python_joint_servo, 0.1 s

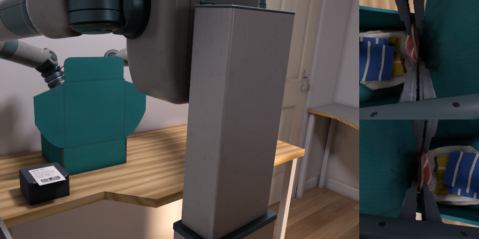R joints 78 28 -100 86 -68 67 -29, 549 -51 159, -37 37 -85, 90 -10 -43, 9. L joints 80 24 -103 82 -64 70 -37, 555 38 164, -41 -33 -85, -90 1 43, 3. Torso joints 887. Base. Camera -571 583 547, 71 -65 -27, -66 -75 6
right.servo_j([1.359, 0.487, -1.753, 1.509, -1.181, 1.174, -0.513])
right.gripper.move(0.009)
left.servo_j([1.398, 0.415, -1.798, 1.430, -1.116, 1.221, -0.644])
left.gripper.move(0.003)
torso.move(0.887)
base.move(0.000, 0.000, 0.000)

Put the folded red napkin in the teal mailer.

right.servo_j([1.325, 0.456, -1.758, 1.420, -1.203, 1.164, -0.582])
right.gripper.move(0.006)
left.servo_j([1.365, 0.381, -1.803, 1.342, -1.142, 1.209, -0.712])
left.gripper.move(0.000)
base.move(0.000, 0.000, 0.001)
